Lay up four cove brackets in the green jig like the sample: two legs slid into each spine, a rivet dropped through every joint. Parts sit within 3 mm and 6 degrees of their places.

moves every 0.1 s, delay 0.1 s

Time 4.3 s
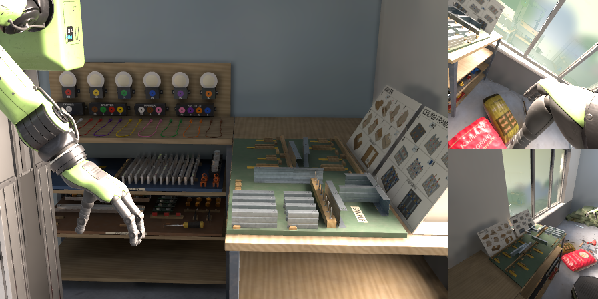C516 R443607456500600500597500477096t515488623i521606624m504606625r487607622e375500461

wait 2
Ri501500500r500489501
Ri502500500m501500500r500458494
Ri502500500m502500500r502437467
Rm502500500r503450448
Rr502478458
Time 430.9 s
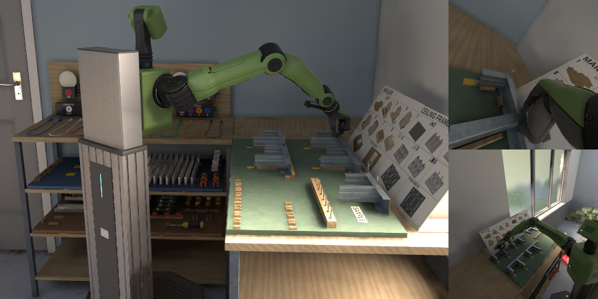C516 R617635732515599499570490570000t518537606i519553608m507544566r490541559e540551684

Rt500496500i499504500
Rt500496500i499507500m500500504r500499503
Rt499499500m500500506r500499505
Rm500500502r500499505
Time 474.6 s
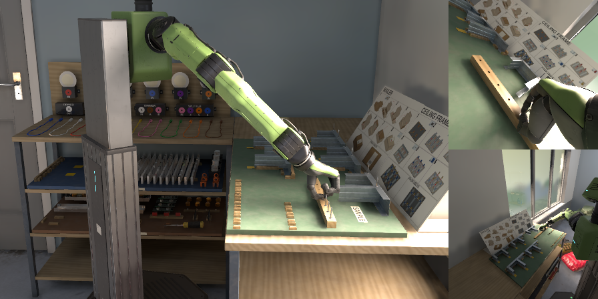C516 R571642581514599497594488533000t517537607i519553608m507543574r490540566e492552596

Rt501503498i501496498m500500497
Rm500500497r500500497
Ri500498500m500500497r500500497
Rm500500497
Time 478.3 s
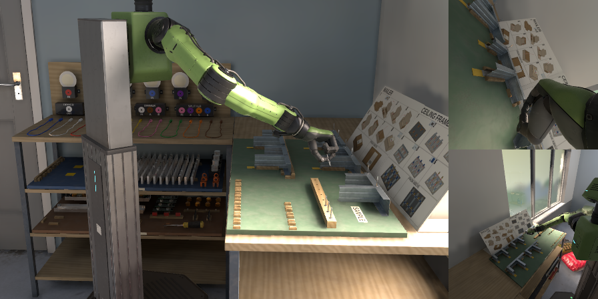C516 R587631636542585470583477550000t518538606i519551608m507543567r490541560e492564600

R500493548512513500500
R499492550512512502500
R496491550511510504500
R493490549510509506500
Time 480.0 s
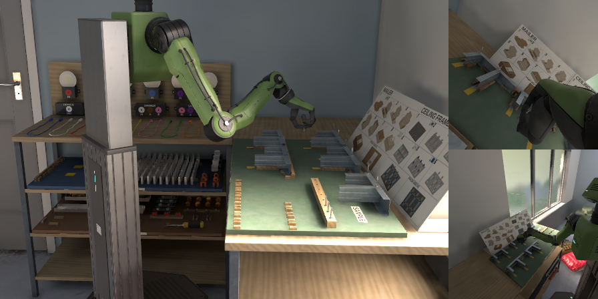C516 R575619696513599494599488507000t518538606i519551608m507543567r490541560e495605652

hold
hold
hold
B500500504
B500500515
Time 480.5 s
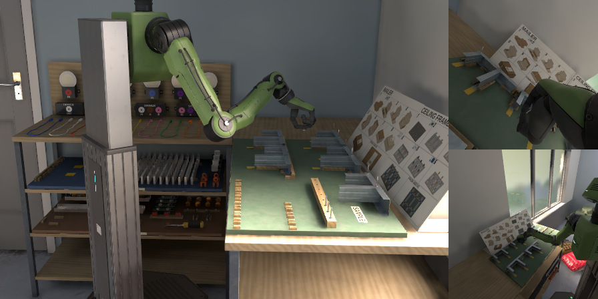C516 R575619696513599494599488508000t518538606i519551608m507543567r490541560e495605652

B500500531
B500500546
R500500502 B500500558
B500500567
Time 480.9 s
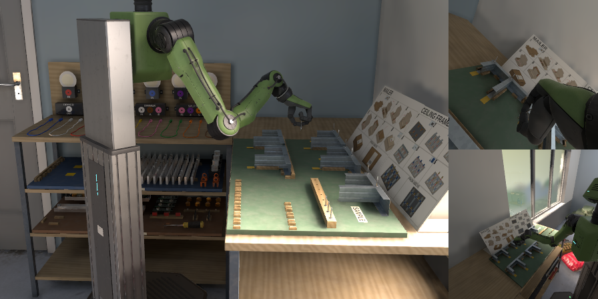C516 R574619713513599495598488518000t518538606i519551608m507543567r490541560e498605659

B500500571
B500500570
B500500565
B500500558
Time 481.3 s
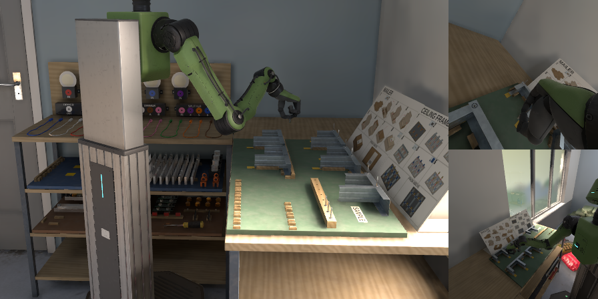C516 R567619745514599498592488538000t518538606i519551608m507543567r490541560e504605676

B500500546
B500500531
B500500515
R500500498
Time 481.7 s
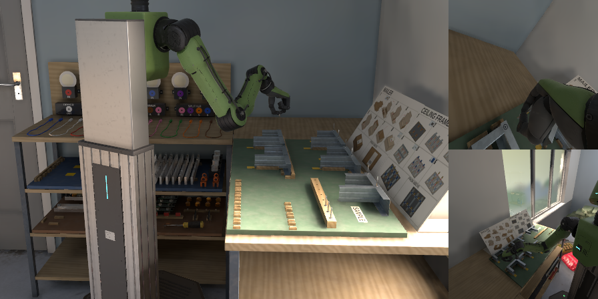C516 R560619764514599500586488549000t518538606i519551608m507543567r490541560e506605689

hold
hold
hold
hold
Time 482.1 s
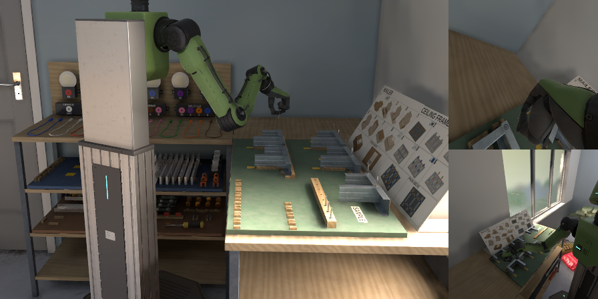C516 R560619763514599500586488549000t518538606i519551608m507543567r490541560e506605689

hold
hold
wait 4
R500507500500499500500
R500515500499497500500
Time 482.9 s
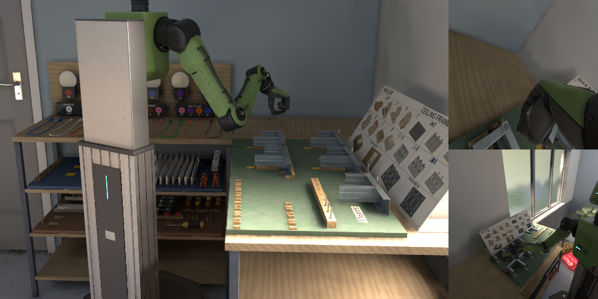C516 R560619763515599500586487549000t518538606i519551608m507543567r490541560e506605689

R500522499499496499500
R500524499500496499500
R500520500500497500500
R500513500500498500500
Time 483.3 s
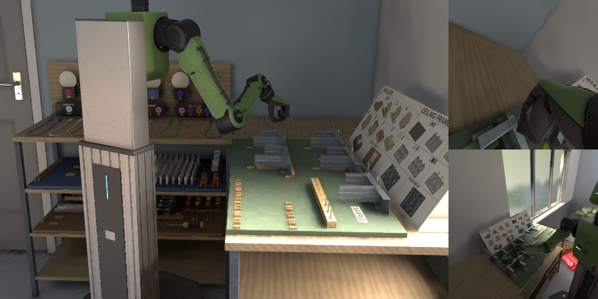C516 R560628763515599500584487554000t518538606i519551608m507543567r490541560e503606686

R500507500
hold
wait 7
R500499501
hold
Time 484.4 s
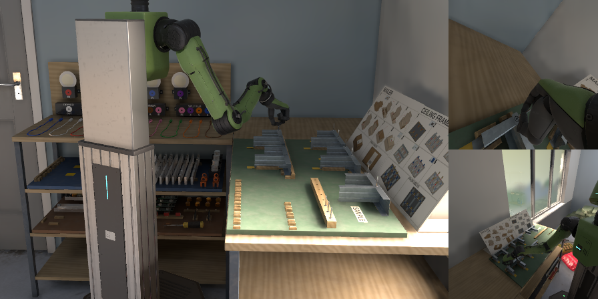C516 R560631763515599500583487555000t518538606i519551608m507543567r490541560e502607685

hold
hold
R499501500
R499502500500499500500
R500503500
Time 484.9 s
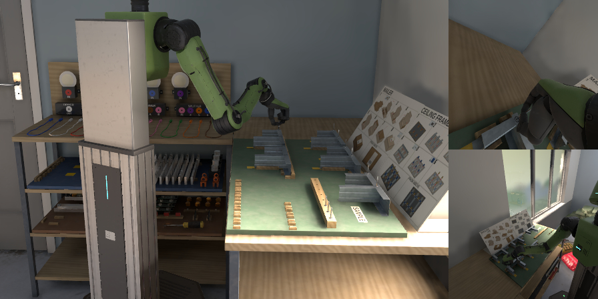C516 R560631763515599500583487555000t518538606i519551608m507543567r490541560e502607686

R500503500
R500503500
hold
hold
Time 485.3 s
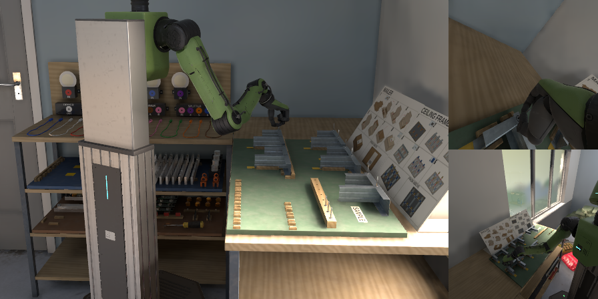C516 R560632763515599500582487555000t518538606i519551608m507543567r490541560e502607685

hold
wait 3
R500503500500499500500
R500506500
R500505500
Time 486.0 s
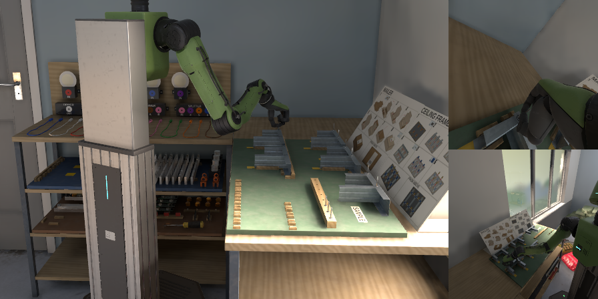C516 R560633763515599500582487556000t518538606i519551608m507543567r490541560e501607685

hold
hold
Rt499502500r500501499
Rt500501500i500499500r500500499
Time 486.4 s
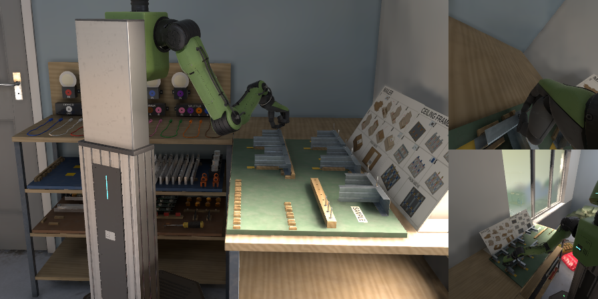C516 R560634763515599500582487556000t518538606i519551608m507543567r490541560e501607685

Rt500499500i500501500r500499500
Rt501498500i500502500r500499501
Rt501496501i500504500
Rt500495500i499504500
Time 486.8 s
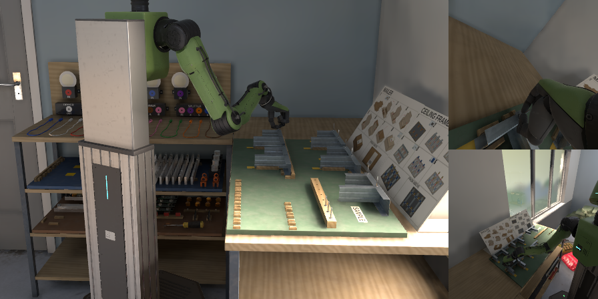C516 R560634763515599500582487556000t518536606i519553608m507543567r490541560e501607685

Rt500496500i499508500m500500503r500500503
Rt500499500m500500505r500500504
Rr500500504
Rt500501500m500500504r500500503
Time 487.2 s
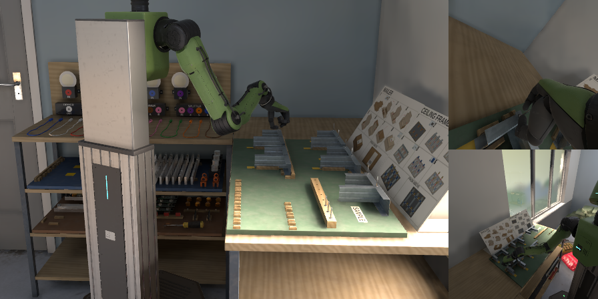C516 R560634763515599500582487556005t518532606i518560608m507543570r490541562e501607685

hold
hold
Rr500500501
R499494500
R499487500500501500500m499500501
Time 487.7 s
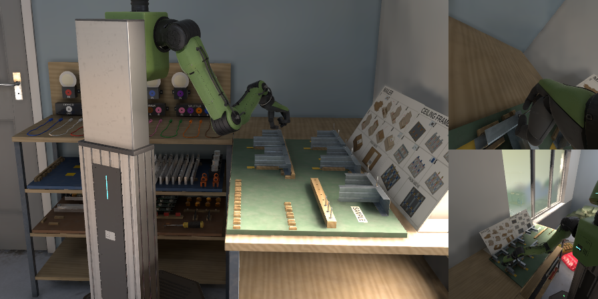C516 R560634763515599500582487556005t518533606i518562608m507543573r490541566e501607685

R500478500500503500500
R504473500500504500500
R521481501500507500500
R540495500499510500500
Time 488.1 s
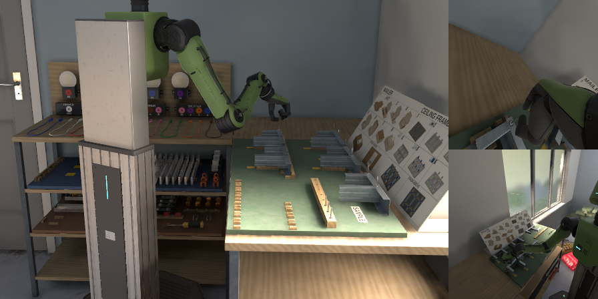C516 R562624763516599499585487552005t518533606i518562608m506543574r490541566e504606687

R551506498499511500500
R554510494500511500500
R553511489501511500500
R552510485501511499500
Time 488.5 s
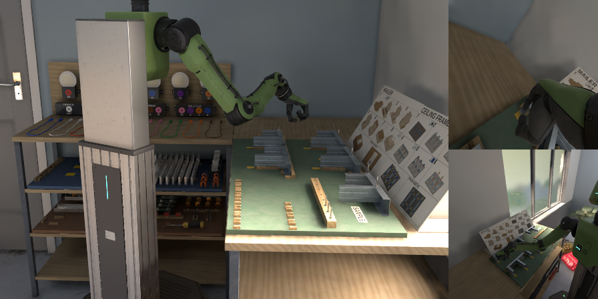C516 R583627762514599496592488537005t518533606i518562608m506543574r490541566e513600693

R551510481501511500500
R549509478501511500500
R539507479501510500500
R527504483501507500500
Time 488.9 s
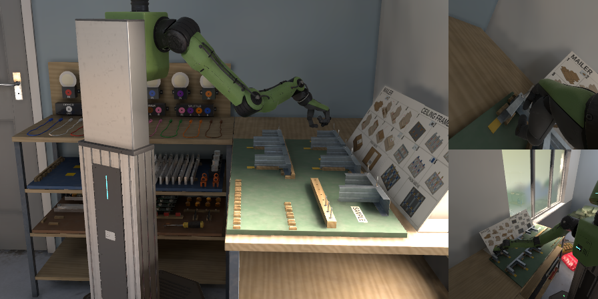C516 R604632754513599495597488521005t518533606i518562608m506543574r490541566e521593697

R513501490
R504499496500501499500
R500500498
hold
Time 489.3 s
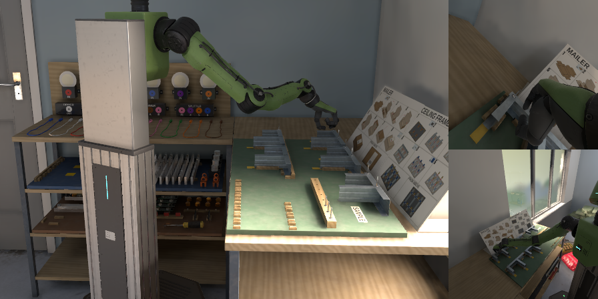C516 R609632750513599495598488517005t518533606i518562608m506543574r490541566e524589698

hold
hold
B497500501
B489500501
B477500502
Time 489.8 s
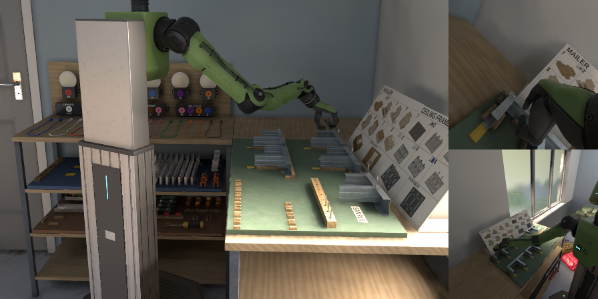C516 R609632750513599495598488517005t518533606i518562608m506543574r490541566e524590697

R498498498 B465500504
B454500505
B446500506
B441500507
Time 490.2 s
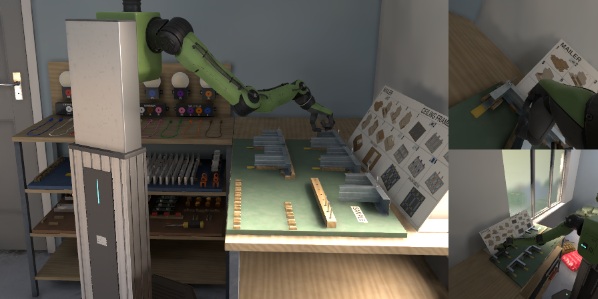C516 R601633740513599495598488518005t518533606i518562608m506543574r490541566e517590686

B437499508
B435499508
B436499506
B440500504
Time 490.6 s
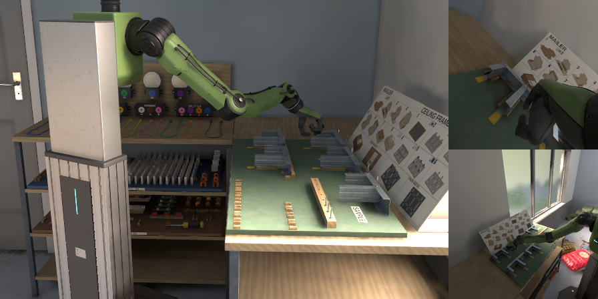C516 R586632721513599495597488520005t518533606i518562608m506543574r490541566e503590666

B446500505
B454500505
B464500505
B475500503
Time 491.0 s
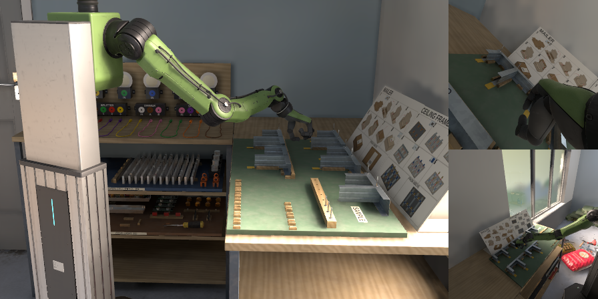C516 R573632703514599496597487521005t518533606i518562608m506543574r490541566e491590646

B487500502
B497500497
B501500487
B501500473
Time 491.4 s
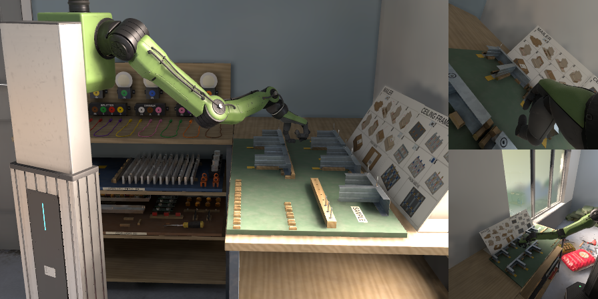C516 R570632697514599496597487522005t518533606i518562608m506543574r490541566e488590641

R500500498 B500500460
B500500449
R500499498 B500500440
B500500434
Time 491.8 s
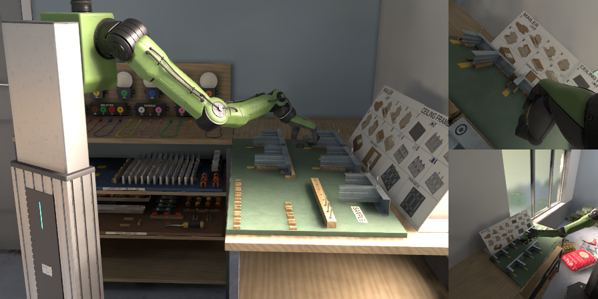C516 R576632677513599494599488511005t518533606i518562608m506543574r490541566e488590629

R500500500500501500500 B500500428
B500500425
B500500423
R500500500 B500500425
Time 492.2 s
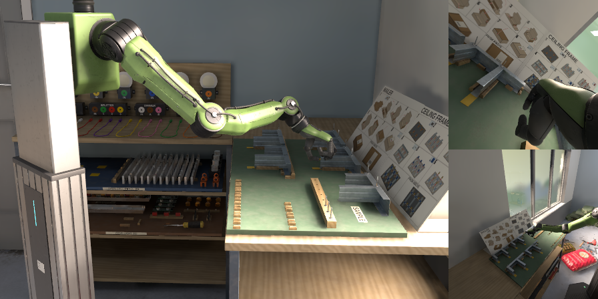C516 R581632634511599491599488489005t518533606i518562608m506543574r490541566e485590606

B500500428
B500500435
B500500442
B500500451
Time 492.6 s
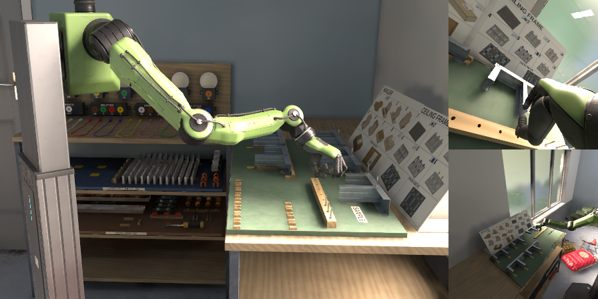C516 R576632592509599489594488468005t518533606i518562608m506543574r490541566e477589585

R500499501500500500500 B500500463
B500500476
B500500488
R500500502
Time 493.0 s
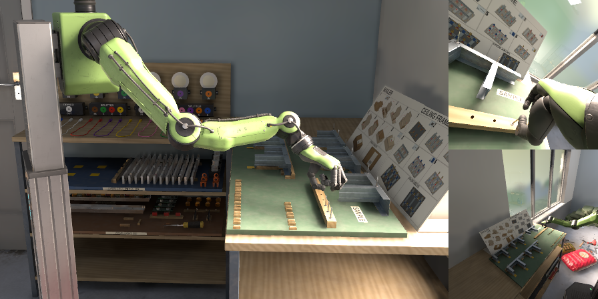C516 R570632570508599489590488458005t518533606i518562608m506543574r490541566e470589574

hold
hold
hold
hold
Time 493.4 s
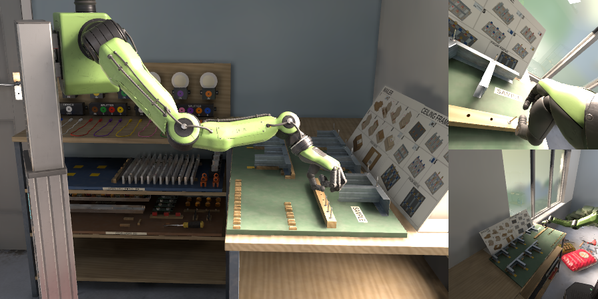C516 R570632568508599489589488457005t518533606i518562608m506543574r490541566e470589574

hold
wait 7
R500506502500498500500
R501513504500497500500
R501517504500496500500
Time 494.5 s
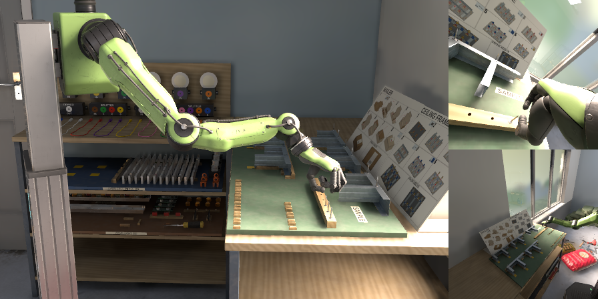C516 R570634569508599489590488459005t518533606i518562608m506543574r490541566e470590574

R501517502
R499516500500498500500
R499512500500498500500
R500507500
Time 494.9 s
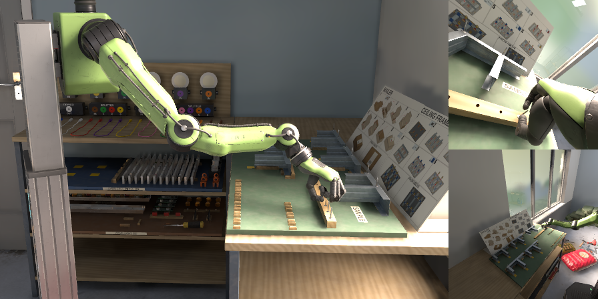C516 R570641569508599489592488462005t518533606i518562608m506543574r490541566e470591576

hold
hold
hold
Rt500505500i501495500
hold
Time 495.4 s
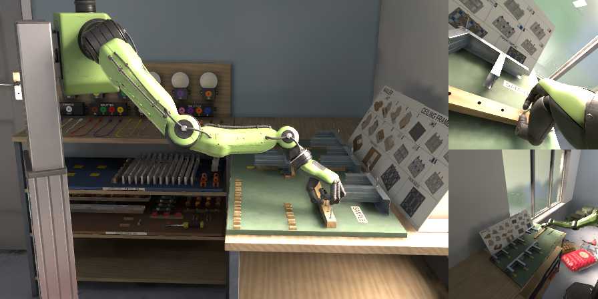C516 R570642569508599489592488463004t518533606i518561608m506543574r490541566e470591576

Ri500495500
Ri500495500
Ri500495500
Rt500501500i501495499
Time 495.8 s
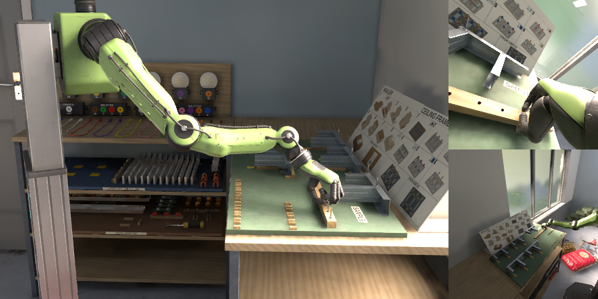C516 R570642569508599489592488463000t518538606i519555608m506543574r490541566e470591576

Rt500502500
Rt500501499i500498499
Rt500502498i500497498m500500497r500500497
hold
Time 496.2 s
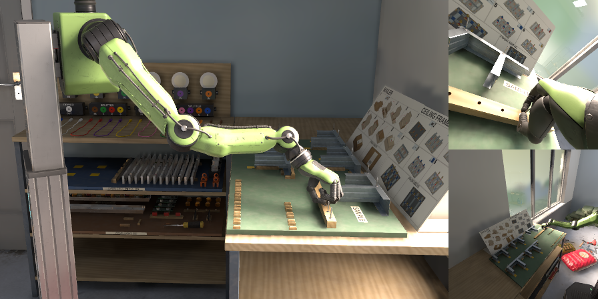C516 R570642569508599489592488463000t518538607i519553608m506543574r490541566e470591576

Rt501503498m501500497r500500497
Rm500500497r500500497
Rm500500497r500500497
Rt500503499m500500497
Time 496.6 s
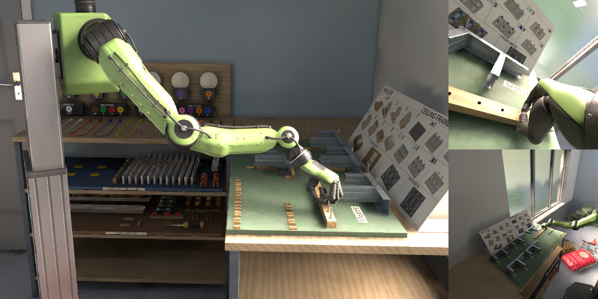C516 R570642569508599489592488463000t518538606i519552608m506543570r490541562e470591576

Rm500500497r500501498
hold
hold
R500495500
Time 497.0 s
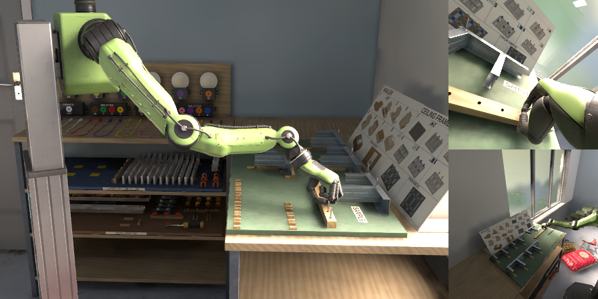C516 R570642569508599489592488463000t518538606i519552608m506543567r490542559e470591576

R500489500500501500500
R499484500500503500500
R500481503
R507481515500498500500
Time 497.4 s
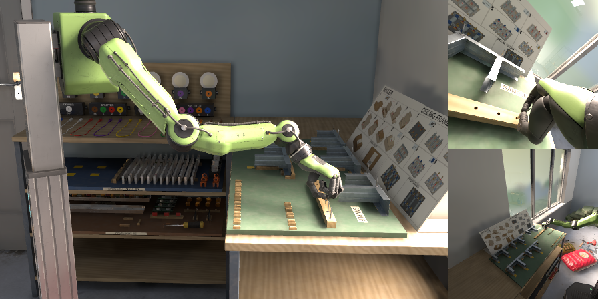C516 R570638569508599489591488461000t518538606i519552608m506543566r490542559e470591575

R514483528501493500500
R517488538500490501500
R518492541500488501500
R517492541500488500500
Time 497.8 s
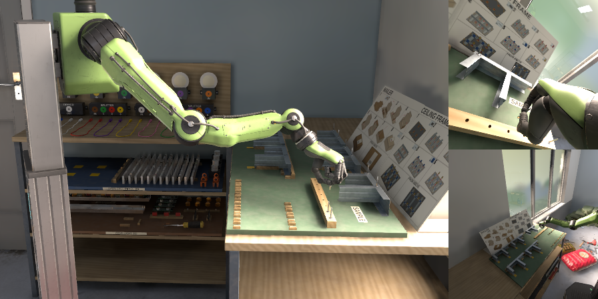C516 R576631582509599490595489471000t518538606i519552608m506543566r490542559e474588581

R515492537500489499500
R511493530500491499500
R508494523500493499500
R504497513
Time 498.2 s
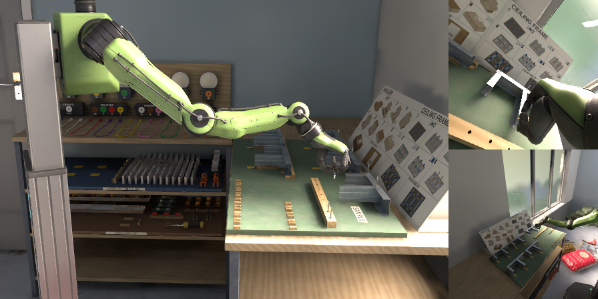C516 R582628596511599491598488485000t518538606i519552608m506543566r490542559e480585591

R502499504
hold
hold
hold
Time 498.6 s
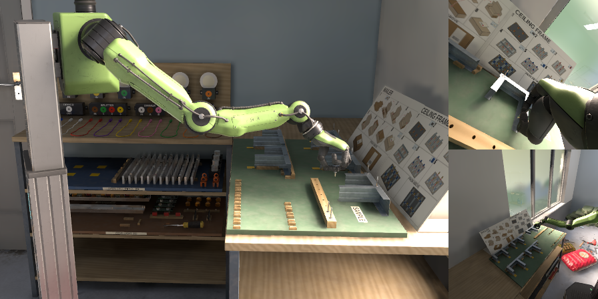C516 R583627598511599492598488487000t518538606i519552608m506543566r490542559e481584593

B500500506
B500500517
B500500531
R500499502 B500500543
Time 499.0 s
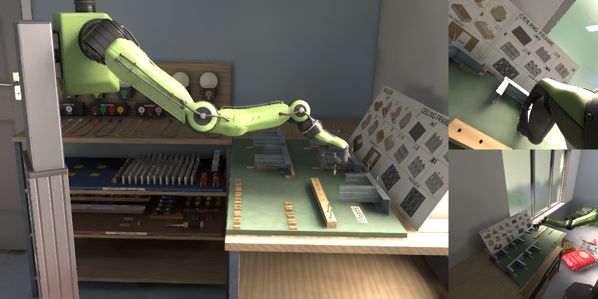C516 R584627605512599492599488490000t518538606i519552608m506543566r490542559e481584595

R500499503 B500500554
B500500562
R499500501 B500500569
B500500573
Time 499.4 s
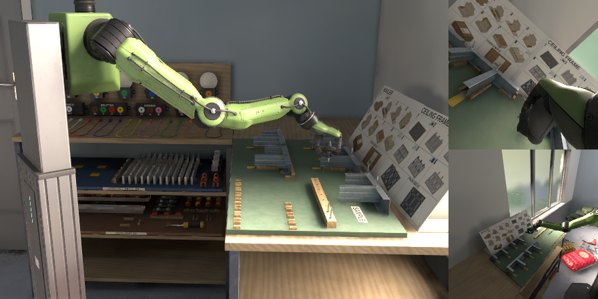C516 R586627640513599494599488507000t518538606i519552608m506543566r490542559e486584611

B500500576
B500500577
B500500576
R500500501500499500500 B500500572
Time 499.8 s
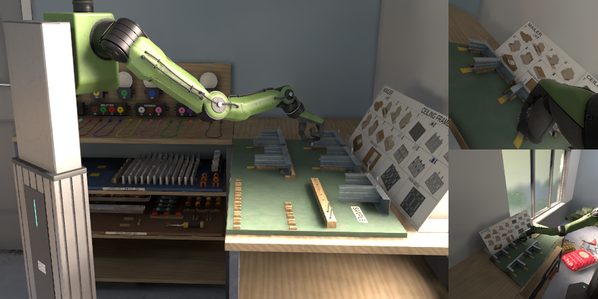C516 R579627686514599497595488530000t518538606i519552608m506543566r490542559e488584635

B500500566
R500499500500500500500 B500500559
R500499499 B500500549
B500500539
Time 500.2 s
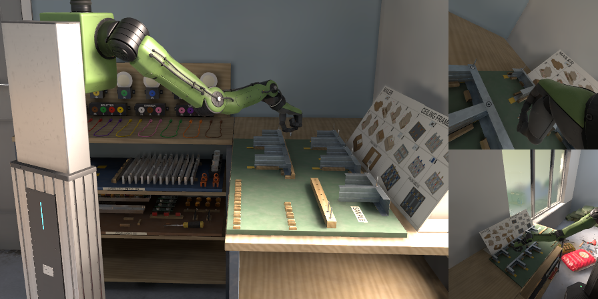C516 R565627723514599500587488548000t518538606i519552608m506543566r490542559e486584657

R500500499 B500500527
R500500499 B500500514
R501500498
hold
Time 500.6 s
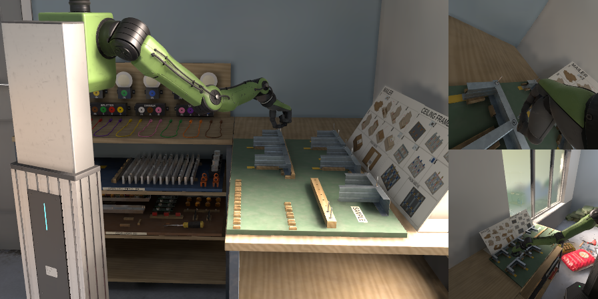C516 R559627736514599500584488553000t518538606i519552608m506543566r490542559e484584666

hold
hold
hold
R500500500500500500500
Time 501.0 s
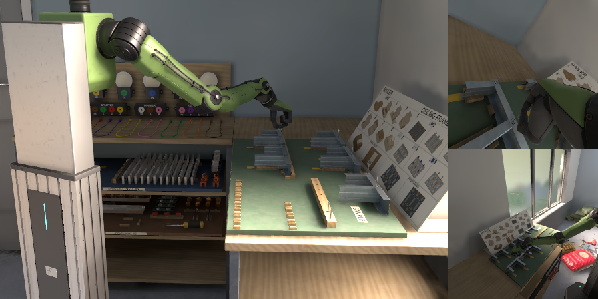C516 R559627735514599500584488553000t518538606i519552608m506543566r490542559e484584666

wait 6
R499499501
hold
hold
R500500500
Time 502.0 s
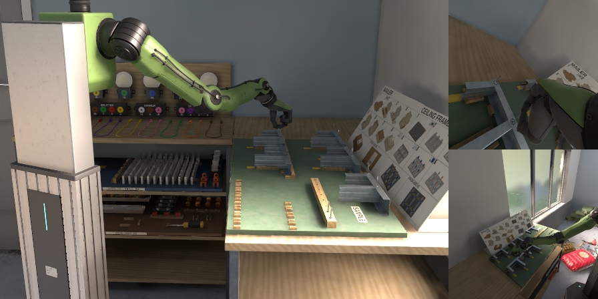C516 R559627735514599501584488553000t518538606i519552608m506543566r490542559e484584666

hold
R500501500
R500503499501501500500
R500506499501501501500
R500509499
R500510500
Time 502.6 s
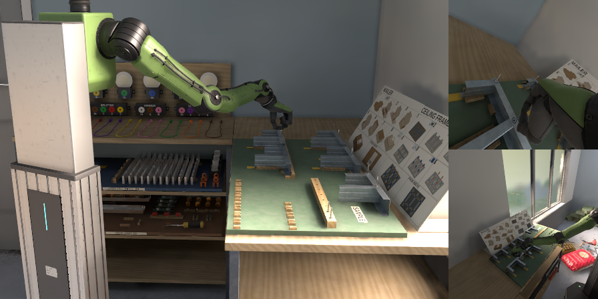C516 R559629735513599501584488552000t518538606i519552608m506543566r490542559e484584665

R499507500
hold
hold
R500500500
hold
